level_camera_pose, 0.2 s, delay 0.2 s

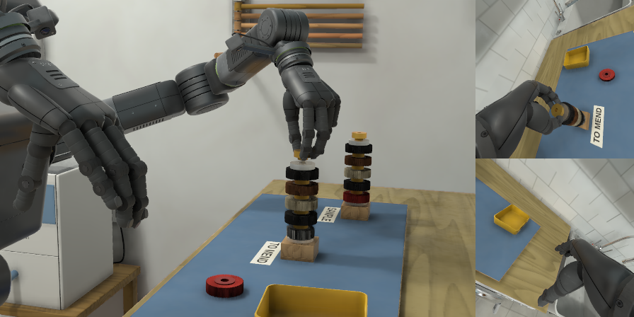R -147 150 577, 0 100 0, 96 0 -27, 96, tips 15 -12 123, 21 106 124, 4 106 125, -13 107 122, -28 104 102. L 109 170 1026, 0 100 1, -43 -1 91, 21, tips 14 -29 124, 25 -65 125, 6 -64 125, -10 -40 61, -21 -40 55. Camera 1233, 0 18 98, 100 -1 0
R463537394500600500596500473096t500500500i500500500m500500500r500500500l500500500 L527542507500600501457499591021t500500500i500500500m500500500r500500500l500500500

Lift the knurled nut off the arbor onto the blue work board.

R463538394 L527542506500600500403499526006t504474490i497514496m500511496r500499497l500499497
